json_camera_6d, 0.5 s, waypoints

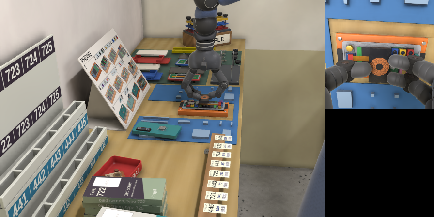R 147 -39 1542, 3 91 41, -98 -5 19, 25, tips 0 -25 158, 15 23 161, -15 23 161. Camera 657, -4 -91 -41
{"arm": {"position": [0.147, -0.039, 1.542], "rotation": [-0.188, 0.412, -0.892, -0.982, -0.048, 0.185], "gripper": 0.025, "thumb": [0.000, -0.025, 0.158], "index": [0.015, 0.023, 0.161], "middle": [-0.015, 0.023, 0.161]}}

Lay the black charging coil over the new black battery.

{"arm": {"position": [0.160, -0.025, 1.549], "rotation": [-0.189, 0.410, -0.892, -0.981, -0.042, 0.189], "gripper": 0.024, "thumb": [0.000, -0.024, 0.158], "index": [0.015, 0.022, 0.160], "middle": [-0.015, 0.022, 0.160]}}
